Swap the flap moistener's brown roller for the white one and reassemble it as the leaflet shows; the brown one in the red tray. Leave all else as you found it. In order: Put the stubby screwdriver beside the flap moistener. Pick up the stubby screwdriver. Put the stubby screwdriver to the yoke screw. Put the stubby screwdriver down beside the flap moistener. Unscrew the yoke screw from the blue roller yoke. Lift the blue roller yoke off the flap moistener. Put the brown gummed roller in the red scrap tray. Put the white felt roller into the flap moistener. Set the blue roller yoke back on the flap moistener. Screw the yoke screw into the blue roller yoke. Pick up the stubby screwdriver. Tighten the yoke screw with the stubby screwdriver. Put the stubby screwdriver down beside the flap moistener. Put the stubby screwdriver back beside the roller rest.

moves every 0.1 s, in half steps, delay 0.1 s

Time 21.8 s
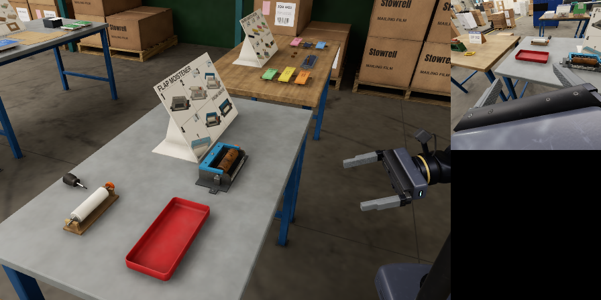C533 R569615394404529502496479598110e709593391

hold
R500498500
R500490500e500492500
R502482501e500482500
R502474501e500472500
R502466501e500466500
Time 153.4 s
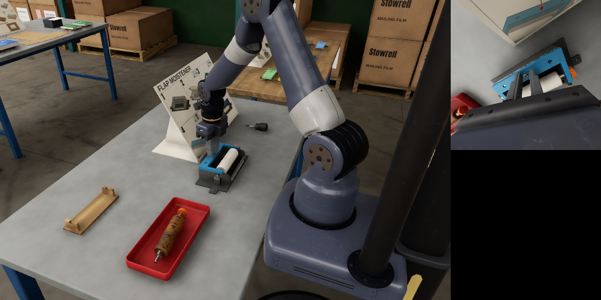C533 R491657488500600500559500581018e522529451

R500500500500434500500
R501500498501406498500
R501500498501396498500
R503500499498396499500
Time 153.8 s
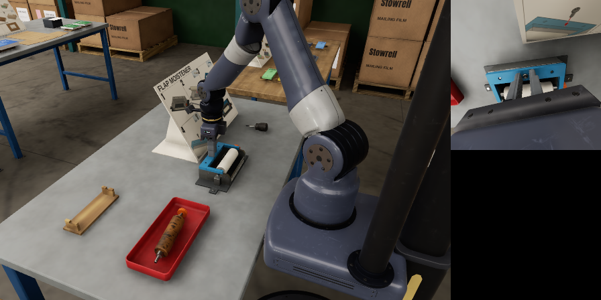C533 R490657488500600501502499600018e522529451

R503500499498396499500
R503500499500396500500
R501500498500396500500
R502500501500396500500
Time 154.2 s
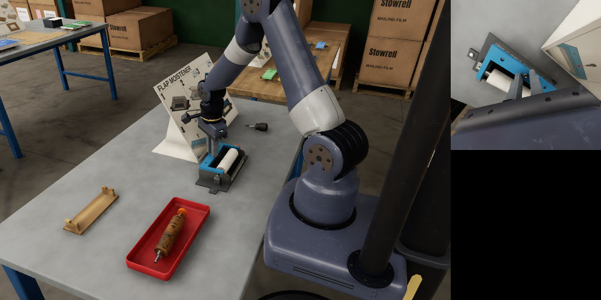C533 R490657488500600501431500573018e522529451

R502500501499394497500
R502500501499396497500
R501500498500396500500
R501500498500396500500
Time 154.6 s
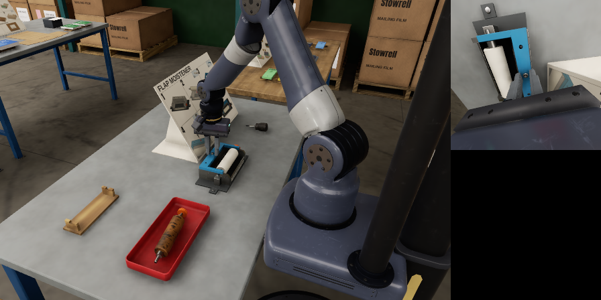C533 R491657488500600501400500493018e522529451

R501500498500396500500
R500500500499394497500
R503500499499396497500
R501500498498396499500
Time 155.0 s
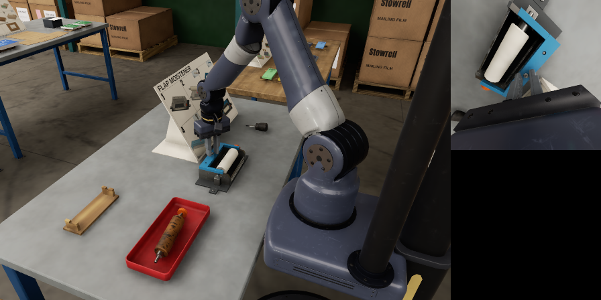C533 R490657488500600501427501432018e522529451

R503500499500396500500
R503500499500396500500
R503500499501396498500
R500500500501396498500
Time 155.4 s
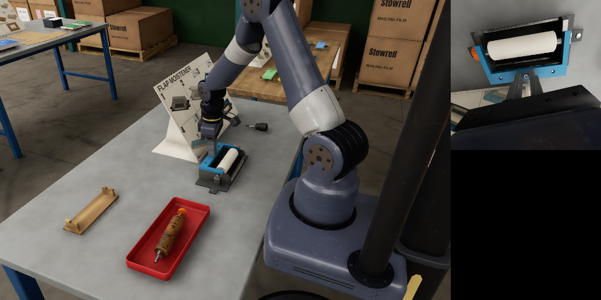C533 R491657488500600501496501400018e522529451

R500500500499396497500
R503500499499396497500
R503500499500396500500
R502500501500396500500
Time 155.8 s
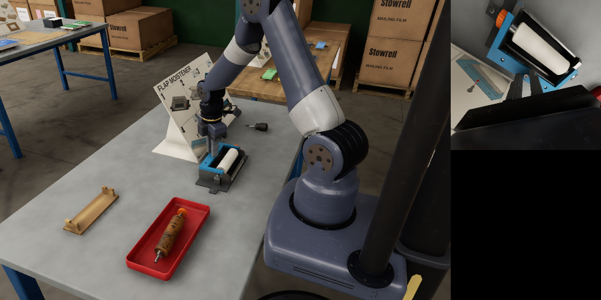C533 R491657488500600500568500426018e522529451

R502500501500396500500
R500500500501394498500
R500500500501396498500
R501500498498396499500
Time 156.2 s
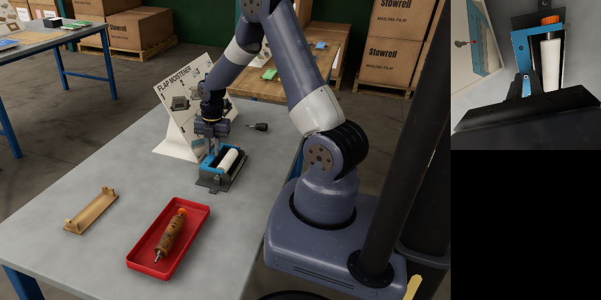C533 R490657488500600501600500505018e522529451

R501500498498396499500
R503500499500420500500
R503500499500460500500
hold
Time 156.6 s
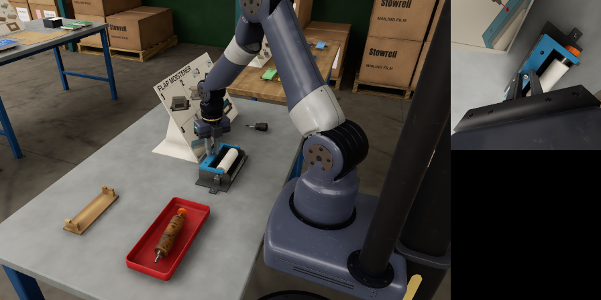C533 R491657488500600500587500550018e522529451

hold
R501500498500500500482
hold
hold
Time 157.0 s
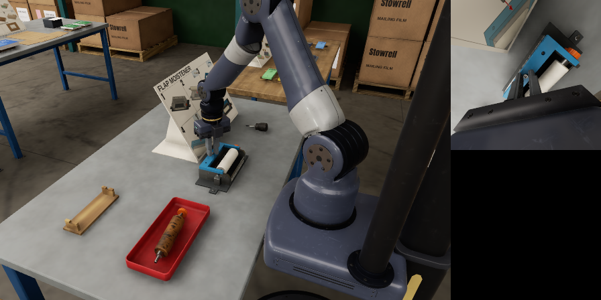C533 R490657488500600500587500550010e522529451

hold
R502500501500508500500
R502500501502544501500
R502500501502582501500
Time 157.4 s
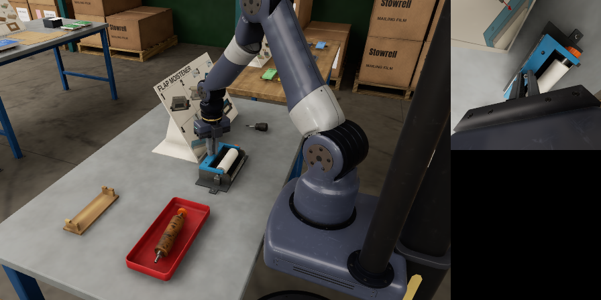C533 R490657488500600501596500529010e522529451

R502500501502600501500
R502500501500604500500
R502500501500604500500
R502500501502604501500
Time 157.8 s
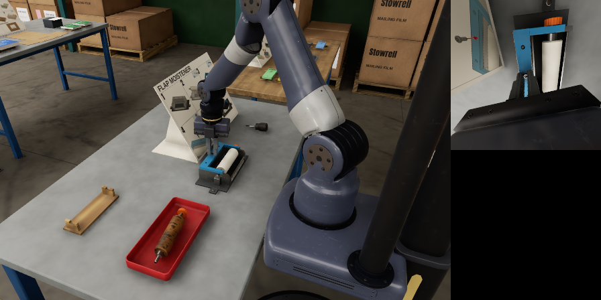C533 R490657488500600500589500455010e522529451

R502500501502604501500
R502500501502606501500
R502500501502604501500
R502500501502604501500
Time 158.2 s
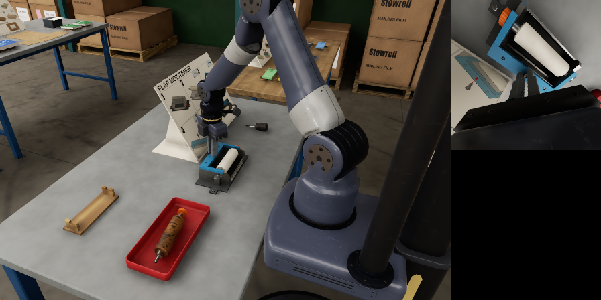C533 R491657488500600500531500405010e522529451

R502500501502604501500
R502500501502606501500
R502500501502606501500
R502500501502604501500
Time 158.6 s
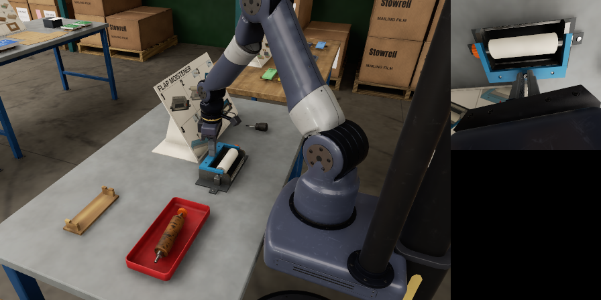C533 R491657487500600500464500407010e522529451

R502500501502604501500
R502500501502604501500
R502500501502604501500
R502500501502606501500
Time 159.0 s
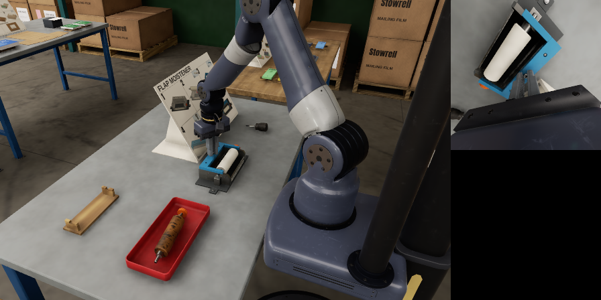C533 R490657487500600500405500468010e522529451

R502500501502604501500
R502500501502604501500
R502500501502604501500
R502500501502606501500
